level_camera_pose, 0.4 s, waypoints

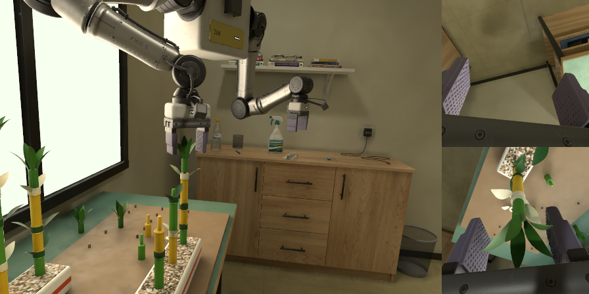R -75 134 700, 0 100 0, -85 0 -52, 64. L 322 132 1240, 0 100 0, -60 0 -80, 94. Base. Camera 441, 1 18 98, 100 -4 0
R481533425500600500415500448064 L581533560500600500440500420094 B500500500

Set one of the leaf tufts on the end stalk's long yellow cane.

R481536425500600500415500447054 B500500499
